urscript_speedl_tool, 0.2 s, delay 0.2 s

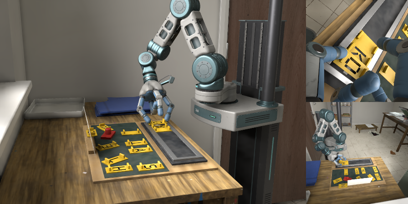R 18 380 1283, 15 78 -61, -97 0 -25, 53, tips 0 -38 157, 62 0 158, 0 34 158, 24 0 98. Camera 425, 0 24 97, 100 -1 0

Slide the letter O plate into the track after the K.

speedl(in_tool([-0.015, 0.001, -0.014, 0.00, 0.00, 0.00]), a=5)
rq_move(193)
set_thumb([0.000, 0.000, 0.000])
set_index([0.000, 0.000, 0.000])
set_middle([0.000, 0.000, 0.000])
set_ring([0.000, 0.000, 0.000])
